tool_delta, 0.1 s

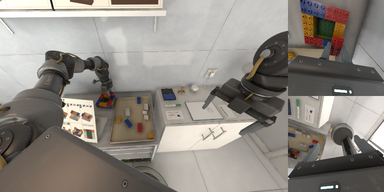R 263 282 167, 0 100 0, 60 0 -80, 110. L -302 602 602, 1 100 0, 14 0 99, 30. Base. Camera 686, 0 73 68, 100 0 0

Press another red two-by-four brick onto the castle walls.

R500500500 L500500506500501500490
